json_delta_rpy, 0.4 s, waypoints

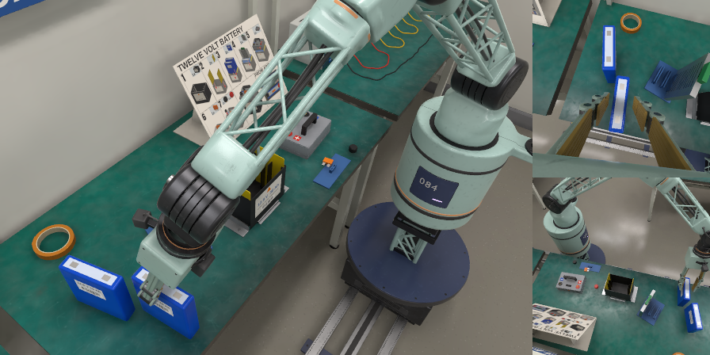R 928 -331 166, 4 -36 -93, -100 -10 0, 60. Base. Camera 1181 75 932, -58 -38 -72, -58 81 3

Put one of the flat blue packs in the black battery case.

{"arm": {"position": {"x": 0.2, "y": -0.2, "z": -14.4}, "rotation": {"roll": 0.0, "pitch": -0.1, "yaw": 0.1}}}
